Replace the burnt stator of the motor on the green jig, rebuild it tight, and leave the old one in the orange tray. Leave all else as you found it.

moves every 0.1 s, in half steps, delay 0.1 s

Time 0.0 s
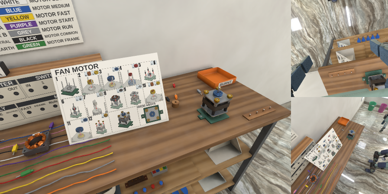C536 R632569318500600500407500463138e631452243

hold
B502501500
B507505499
B514511499
B522516498
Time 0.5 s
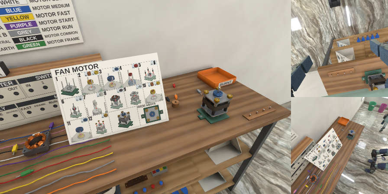C536 R631568319500600500407500463138e630452244

B528520498
B534525497
B539529496
B544532496
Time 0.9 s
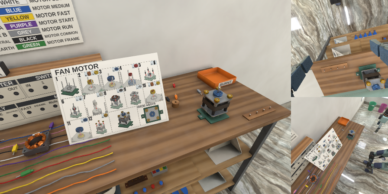C536 R618568327500600500407500463138e618452252

B547534496
B548535496
B549535496
B549535496
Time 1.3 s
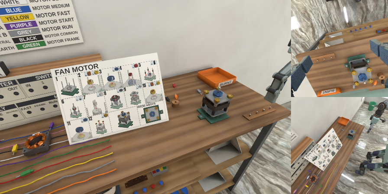C536 R597569341500600500406500465138e597452265

B548535496
B546534496
B544532496
B540529496
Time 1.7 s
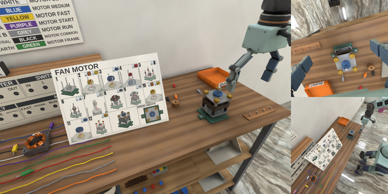C536 R577569355500600500406500466138e575452279

B535526497
B529521497
B524517498
B517512499
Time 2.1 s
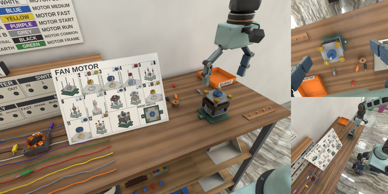C536 R563569365500600500406500467138e559452290

B509507499
hold
hold
hold
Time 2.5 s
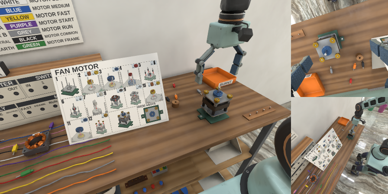C536 R560569368500600500406500467138e554452294

hold
R513502506500546500460
R529504507500590500460
R536506510500606500460
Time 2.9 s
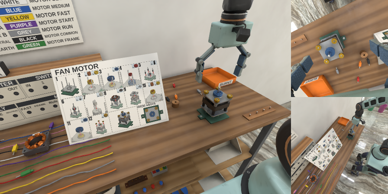C536 R562569368500600500401500490134e555452294

R534508511500606500460
R534510511500608500460
R534512511500608500460
R533516509500608500460
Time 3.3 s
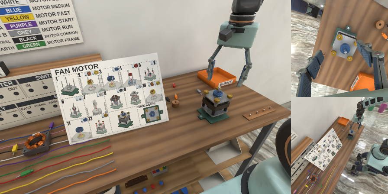C536 R569571370500600500424500565080e554453298

R531518510500608500460
R530520509502606499471
R527522508502608499500
R523526506500606500500
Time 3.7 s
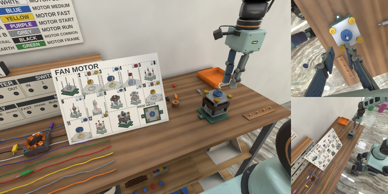C536 R576575372500600500495500600029e553454303

R521530505500608500500
R515534504499608498500
R511534502499604498500
R504530502500580500500
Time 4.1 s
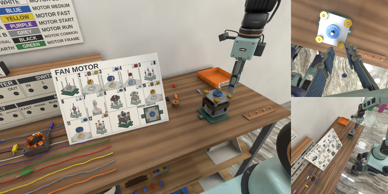C536 R580582373500600499569500572029e550457310

R500524500500552500500
R502514499502528499500
hold
R500498500
